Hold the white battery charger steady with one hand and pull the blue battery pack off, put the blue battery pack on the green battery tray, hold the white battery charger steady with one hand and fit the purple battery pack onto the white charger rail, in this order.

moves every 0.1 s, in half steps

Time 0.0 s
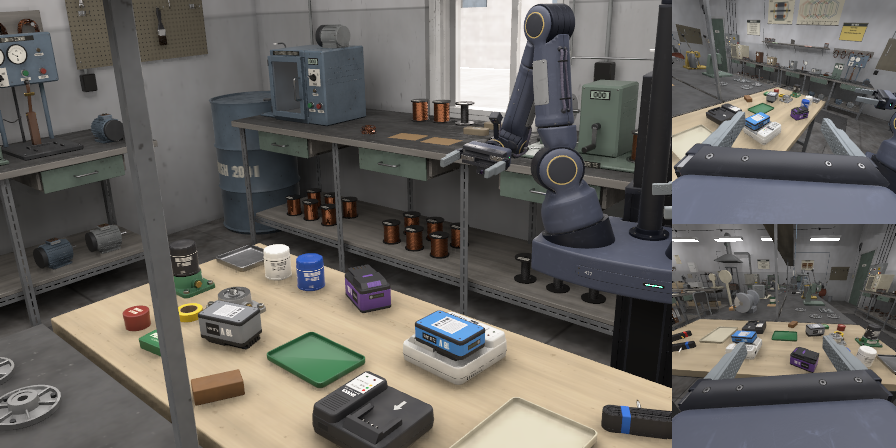C519 R572602630434507425425490565110e626524654 L638593525404507526526496596110e726530549

R500500500500500500485 L500500502500500500488
R496504486504496500500 L492506503492504499500
R489512463512488499500 L477516507477510497500
R485516447516482498500 L469522510469514494500
R485516443516482498500 L467524510467514492500
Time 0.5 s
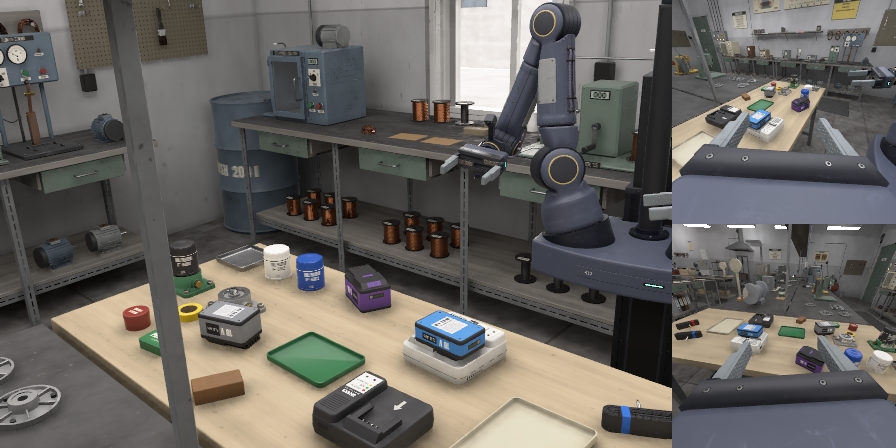C519 R570605622442514420419485556095e630524655 L632597526407515532534511593098e724530546

R487518445518482500500 L467524510467514494500
R487518445518482500500 L469524508467514494500
R485518445518482498500 L469526510467514494500
R485516447516482498500 L469524510467512494500
R485516445516480498500 L467524508467512494500
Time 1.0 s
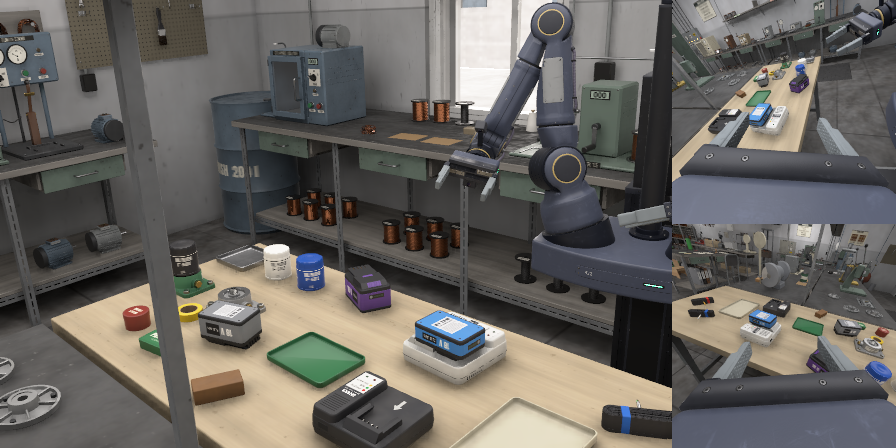C519 R565610606457528414410479538095e630525658 L623604529412532536547537580098e718531543

R485518445518480498500 L467524508467514492500
R485518445518482500500 L469524508467514492500
R485516447516482500500 L469524508467514494500
R486516449516482498500 L469524508467514494500
R486518451516482498500 L468524506467514494500
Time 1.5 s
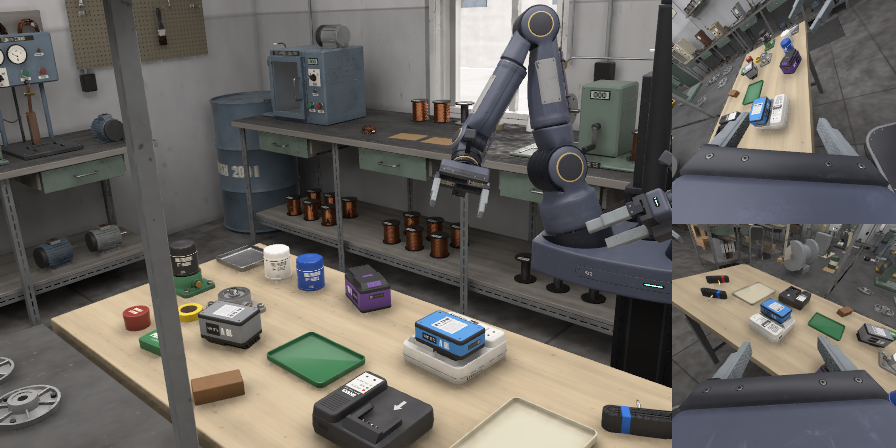C519 R561615591473543414405476518095e620526659 L614611530420549535560556558098e712532541

R488514455514484500500 L468524506467514494500
R491512461514486500500 L470524506469514494500
R491510463512488499500 L470522506467514494500
R490510465510488499500 L470522506467512494500
R492510465512488499500 L469522508467514494500
